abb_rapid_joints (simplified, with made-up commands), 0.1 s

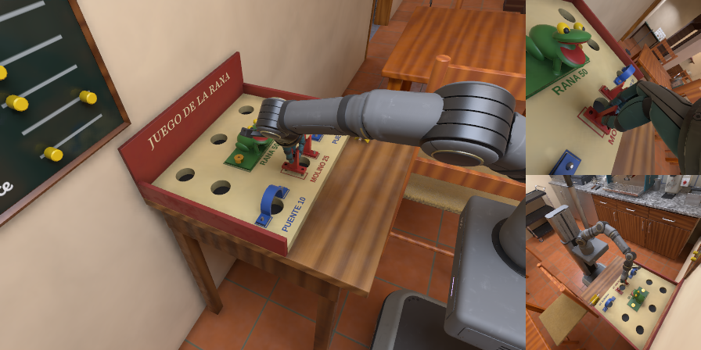R joints -32 55 -44 74 -2 62 94, 569 -58 79, 0 0 -100, -1 -100 0, 7, tips 12 28 105, 18 47 106, 3 48 105. Torso joints 477. Base. Camera 315 493 623, 38 -60 -70, -88 -47 -8
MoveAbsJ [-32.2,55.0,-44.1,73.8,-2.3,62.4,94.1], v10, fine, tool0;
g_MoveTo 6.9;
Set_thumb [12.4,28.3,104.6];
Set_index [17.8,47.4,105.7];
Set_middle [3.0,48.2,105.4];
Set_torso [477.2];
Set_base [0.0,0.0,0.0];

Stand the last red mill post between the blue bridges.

MoveAbsJ [-32.1,55.7,-43.8,73.9,-2.1,61.7,94.5], v30, fine, tool0;
g_MoveTo 0.0;
Set_thumb [13.7,45.3,98.7];
Set_index [16.9,35.3,101.0];
Set_middle [3.4,42.3,102.6];
Set_base [-0.2,0.0,0.0];
